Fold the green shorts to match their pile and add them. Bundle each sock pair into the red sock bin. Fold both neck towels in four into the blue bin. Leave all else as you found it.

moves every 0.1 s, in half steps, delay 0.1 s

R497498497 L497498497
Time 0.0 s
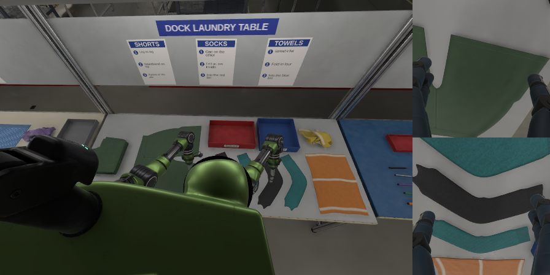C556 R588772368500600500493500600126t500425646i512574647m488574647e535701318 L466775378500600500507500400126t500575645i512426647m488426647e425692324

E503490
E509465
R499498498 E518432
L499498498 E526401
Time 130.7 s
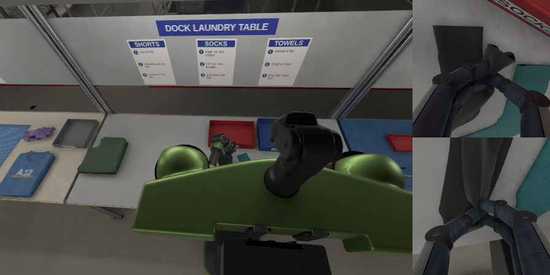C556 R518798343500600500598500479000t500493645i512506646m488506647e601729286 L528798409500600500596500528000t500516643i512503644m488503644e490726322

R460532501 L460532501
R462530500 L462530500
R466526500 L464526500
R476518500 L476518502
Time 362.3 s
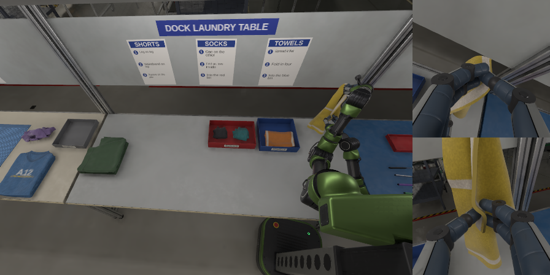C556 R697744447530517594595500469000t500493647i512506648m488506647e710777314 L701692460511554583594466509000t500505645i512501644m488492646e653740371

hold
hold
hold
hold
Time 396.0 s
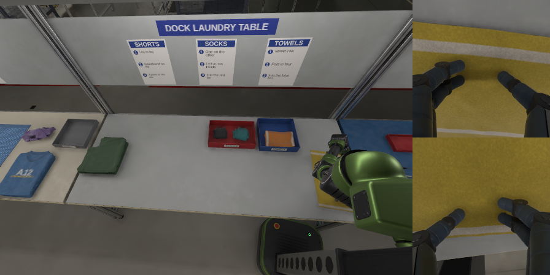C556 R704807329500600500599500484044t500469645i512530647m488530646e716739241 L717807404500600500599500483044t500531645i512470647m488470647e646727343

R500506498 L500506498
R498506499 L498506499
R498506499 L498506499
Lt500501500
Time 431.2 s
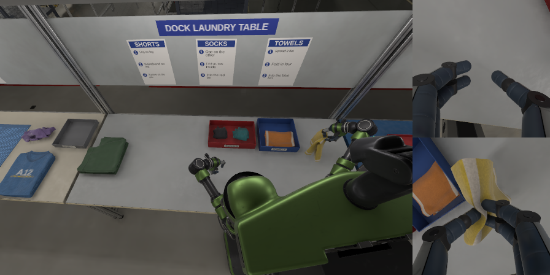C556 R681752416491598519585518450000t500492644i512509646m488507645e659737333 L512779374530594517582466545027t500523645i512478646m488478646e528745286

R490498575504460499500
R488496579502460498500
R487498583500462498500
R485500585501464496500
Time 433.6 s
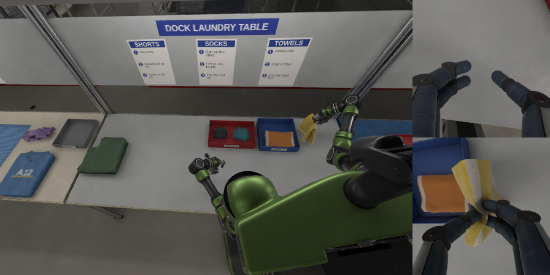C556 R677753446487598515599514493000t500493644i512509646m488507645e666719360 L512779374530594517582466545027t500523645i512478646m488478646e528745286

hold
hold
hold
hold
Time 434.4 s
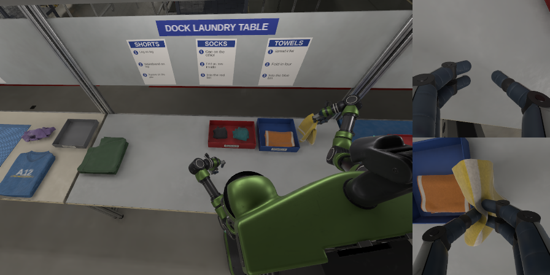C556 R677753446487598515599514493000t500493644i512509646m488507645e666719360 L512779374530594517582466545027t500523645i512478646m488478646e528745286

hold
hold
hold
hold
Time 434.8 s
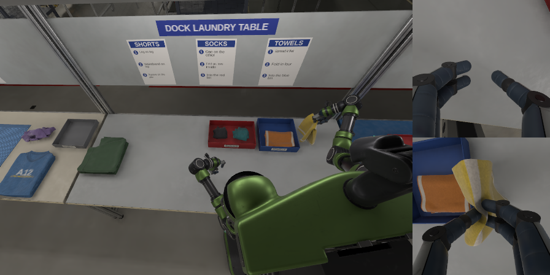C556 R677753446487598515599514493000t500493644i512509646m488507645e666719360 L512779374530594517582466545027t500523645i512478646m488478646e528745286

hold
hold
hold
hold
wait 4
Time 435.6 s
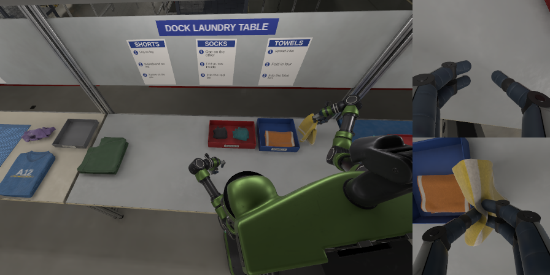C556 R677753446487598515599514493000t500493644i512509646m488507645e666719360 L512779374530594517582466545027t500523645i512478646m488478646e528745286

hold
hold
hold
hold
hold
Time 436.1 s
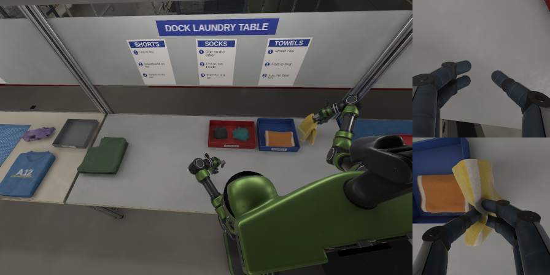C556 R677753446487598515599514493000t500493644i512509646m488507645e666719360 L512779374530594517582466545027t500523645i512478646m488478646e528745286

hold
hold
hold
R480502497499500496500
R460506494497500491500
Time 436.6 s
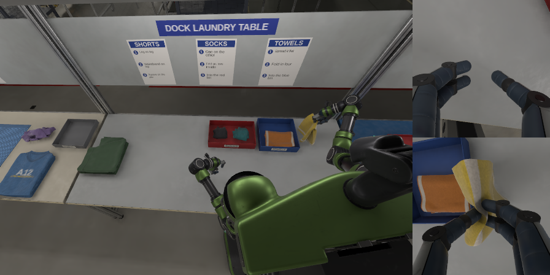C556 R677753446487598515599514493000t500493644i512509646m488507645e665719360 L512778374530594517582466545027t500523645i512478646m488478646e528745286

R442510493496498489500
R436512492496498487500
R434512496494498487500
R434514496494500485500
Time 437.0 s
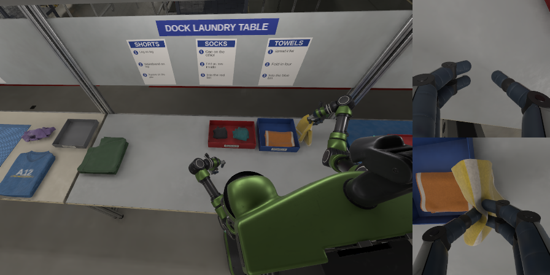C556 R668755445494599512599507493000t500493644i512509646m488507645e659722358 L512779374530594517582466545027t500523645i512478646m488478646e528745286

R438516498494500485500
R438518498495500483500
R438520498493500483500
R437522500493500481500
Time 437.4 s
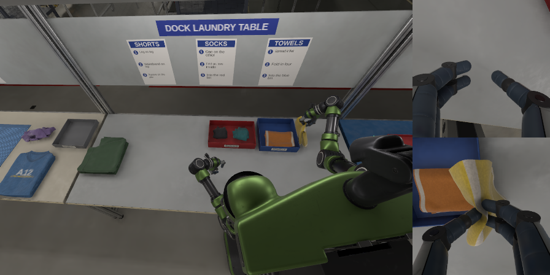C556 R658759445503600508600498493000t500493644i512509646m488507645e653724358 L512779374530594517582466545027t500523645i512478646m488478646e528745286

R439524501493500481500
R441526501493500481500
R443528501495500483500
R443530501495500483500
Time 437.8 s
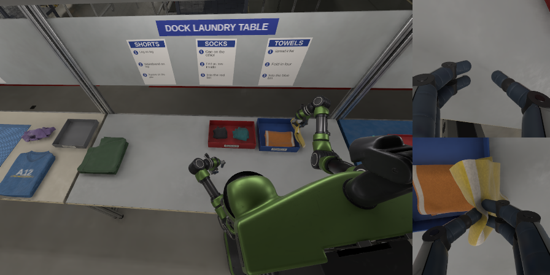C556 R649762446512599504599488493000t500493644i512509646m488507645e648724359 L512779374530594517582466545027t500523645i512478646m488478646e528745285

R445534502496500483500
R445534502496500483500
R445536502496500483500
R445536502496500483500
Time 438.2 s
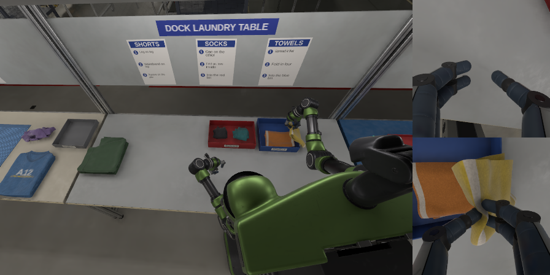C556 R640769446522597501597478493000t500493644i512509646m488507645e640725359 L512779374530594517582466545027t500523645i512478646m488478646e528745285

R447536502497500481500
R449538500497500481500
R449540500497500479500
R449540500497500479500
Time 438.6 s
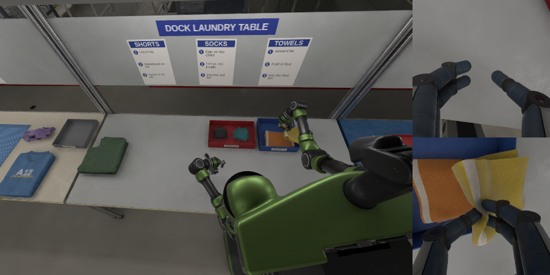C556 R631775447533594499594467494000t500493644i512509646m488507645e634724360 L512779374530594517582466545027t500523645i512478646m488478646e528745285

R449540502497500479500
R451540503499500480500
R451540501499500482500
R449538500501500482500
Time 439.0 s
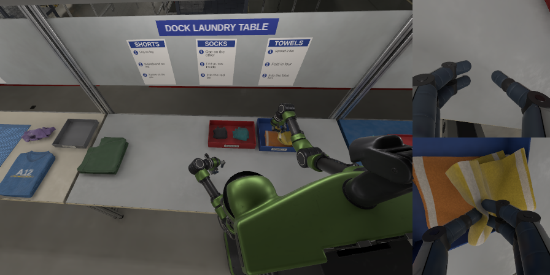C556 R624782448544590497590456494000t500493644i512509646m488508646e628721362 L512779374530594517582466545027t500523645i512478646m488478646e528745285

R447536500500500484500
R447534500500500484500
R445526502500500484500
R443518501500500486500
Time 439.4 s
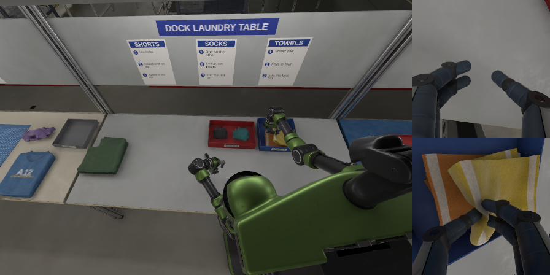C556 R615788448552585496585448494000t500493644i512509646m488508646e622717366 L512779374530594517582466545027t500523645i512478646m488478646e528745285

R457508502500500490500
hold
hold
hold
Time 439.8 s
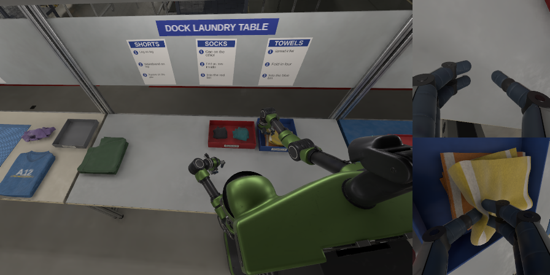C556 R610789449556583496583444494000t500493644i512509646m488508646e617713369 L511779374530594517582466545027t500523645i512478646m488478646e528745285

hold
hold
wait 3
R503496496
hold
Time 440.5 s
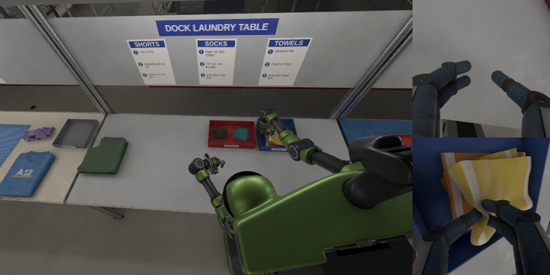C556 R610789449556583496583444494000t500493644i512509646m488508646e617713369 L512779374530594517582466545027t500523645i512478646m488478646e528745285

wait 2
Ri500483492
Rt500512493i500490495m500490495
Rt500496499i500503499m500504499
Rt500485502i500512501m500513501
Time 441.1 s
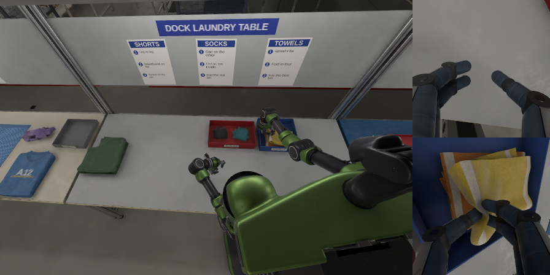C556 R610789448556583496583444494000t500492643i512510646m488509645e618713368 L512779374530594517582466545027t500523645i512478646m488478646e528745285

Rt500483502i500514501m500514501
Rt500485502i500512501m500512501
Rt500494500i500505500m500505500
Rt500499500
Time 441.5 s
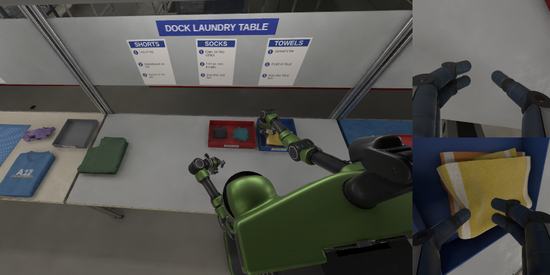C556 R610789448556583496583444494030t500476645i512523646m488523646e618713368 L512779374530594517582466545027t500523645i512478646m488478646e528745285

hold
Rt500501500
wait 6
R496496497
R476474496
R454450497
R445424490503498507500
R449414476506496513500
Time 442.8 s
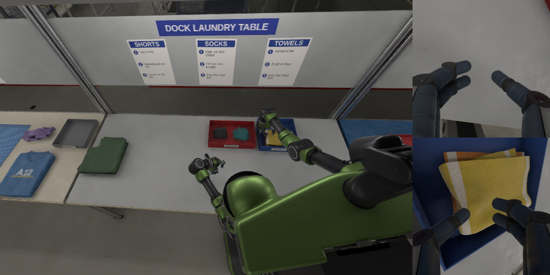C556 R606785448556583496583444494030t500476645i512523646m488523646e615713368 L512779374530594517582466545027t500523645i512478646m488478646e528745285

R469416455511494522500
R488424433514494526500
R513440415516494527500
R533456404514494526500
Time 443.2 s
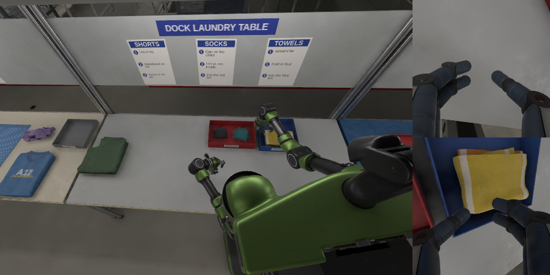C556 R600772442545589504589455493030t500476645i512523646m488523646e619726355 L511779374530594517582466545027t500523645i512478646m488478646e528745285

R546470398513496522500
R554478399511496522500
R560486402511496520500
R565490405509498520500
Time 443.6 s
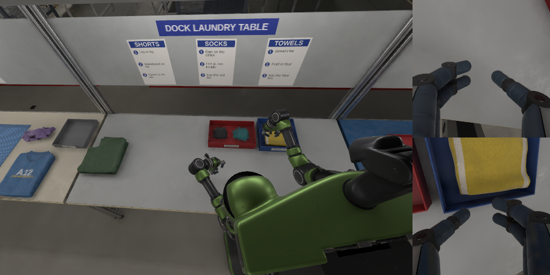C556 R605767428534593511594466493030t500476645i512523646m488523646e626735341 L512779374530594517582466545027t500523645i512478646m488478646e528745286

R573496410509498520500
R576498415507500519500
R581500419507500517500
R583500424505500517500
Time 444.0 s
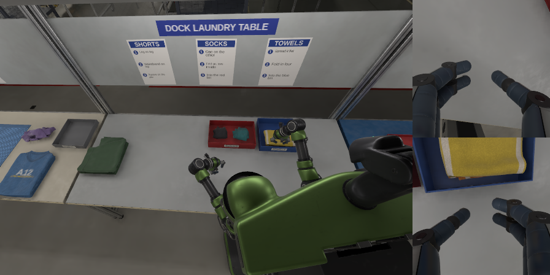C556 R617766412522596518598479493030t500476645i512523646m488523646e635743320 L512779374530594517582466545027t500523645i512478646m488478646e528745286

R586502428505500517500
R589504433506502515500
R593508437506502515500
R596510440504502513500
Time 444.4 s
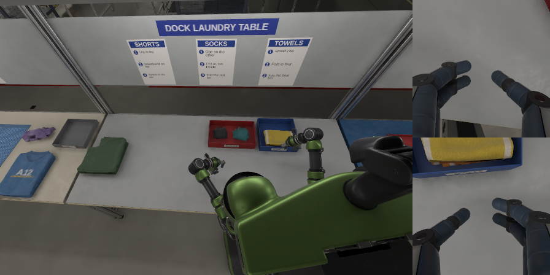C556 R631766401512597521599489492030t500476645i512523646m488523646e638745307 L512779374530594517582466545027t500523645i512478646m488478646e528745286

R598512444504502513500
R599514450502504510500
R600518457503504509500
R595520462501504508500
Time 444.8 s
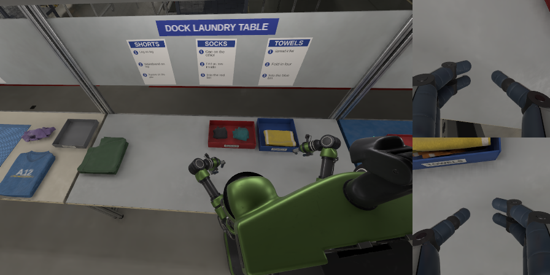C556 R645768393506597524600496491030t500476645i512523646m488523646e638745301 L512779374530594517582466545027t500523645i512478646m488478646e528745286

R569514472
hold
hold
hold
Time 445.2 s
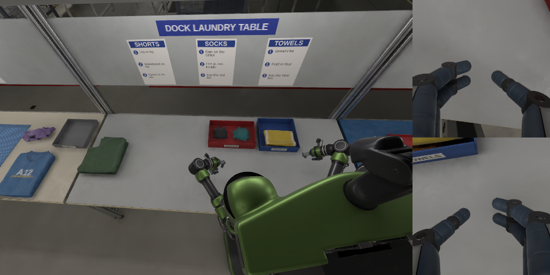C556 R657771388502597524599501489030t500476645i512523646m488523646e637745300 L512779374530594517582466545027t500523645i512478646m488478646e528745286

hold
hold
hold
Rt500491500i500509500m500509500 Lt500509500i500491500m500491500
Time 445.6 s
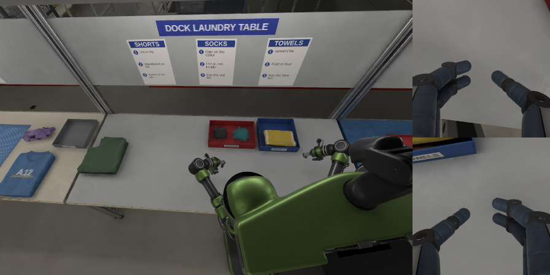C556 R657771388503597524599500489030t500476645i512523646m488523646e637745300 L512779374530594517582466545027t500523645i512478646m488478646e528745286

Rt500483500i500517500m500518500 Lt500517500i500483500m500483500
Rt500476500i500524500m500524500 Lt500524500i500476500m500476500
Rt500474500i500527500m500527500 Lt500526500i500473500m500473500
Rt500476500i500525500m500528500 Lt500526500i500472500m500472500
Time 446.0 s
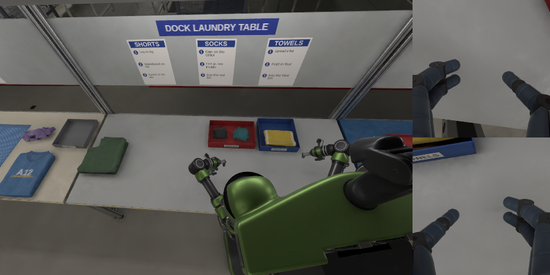C556 R657771388503597524599500489077t500452646i512546647m488546647e637745300 L512779374530594517582466545075t500547646i512455647m488455647e528745286

Rt500473500i500528500m500527500 Lt500526500i500473500m500472500
Rt500482500i500519499m500517500 Lt500520499i500485500m500485500
Rt500489499m500509499 Lt500511499i500489499m500490499
Lt500505499
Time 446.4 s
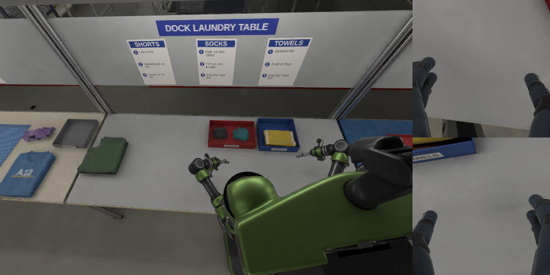C556 R657771388503597524599500489126t500426646i512573647m488573647e637745300 L512779374530594517582466545126t500574645i512429647m488429647e528745286

Ri500501500
hold
hold
hold
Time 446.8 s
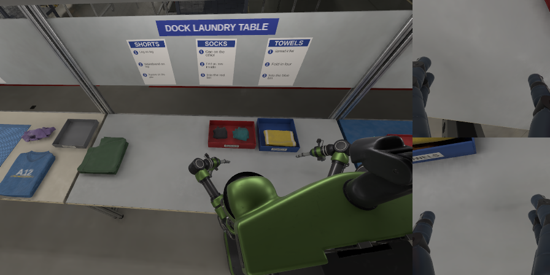C556 R657771388503597524599500489126t500425645i512574647m488574646e637745300 L512779374530594517582466545126t500576645i512425646m488426646e528745286

hold
hold
hold
hold
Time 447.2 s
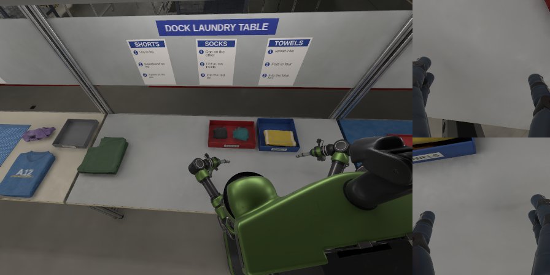C556 R657771388503597524599500489126t500425645i512574647m488574646e637745300 L512779374530594517582466545126t500576645i512425646m488426646e528745286

done
